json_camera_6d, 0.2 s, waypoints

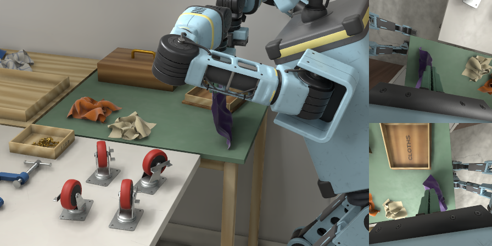R 140 -187 1962, -1 90 44, 96 12 -23, 1. L 86 -101 1791, -1 90 44, -96 -13 24, 2. Base. Camera 1748, 1 -90 -44
{"right": {"position": [0.140, -0.187, 1.962], "rotation": [0.264, -0.424, 0.866, 0.964, 0.124, -0.234], "gripper": 0.001}, "left": {"position": [0.086, -0.101, 1.791], "rotation": [-0.272, 0.425, -0.863, -0.962, -0.125, 0.241], "gripper": 0.002}, "base": [0.000, 0.000, 0.000]}

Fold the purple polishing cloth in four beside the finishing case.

{"right": {"position": [0.123, -0.175, 1.973], "rotation": [0.276, -0.417, 0.866, 0.961, 0.133, -0.242], "gripper": 0.000}, "left": {"position": [0.069, -0.089, 1.802], "rotation": [-0.272, 0.426, -0.863, -0.962, -0.128, 0.240], "gripper": 0.000}, "base": [0.000, 0.000, 0.000]}
